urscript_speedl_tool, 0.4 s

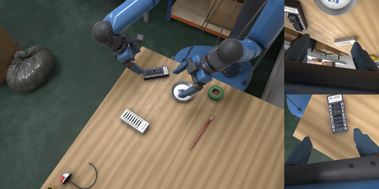R -54 784 528, 46 88 7, 15 0 -99, 94. L 108 763 409, -64 77 -9, 14 1 -99, 94. Camera 876, -4 90 43, 100 5 0

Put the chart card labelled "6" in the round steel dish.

halt
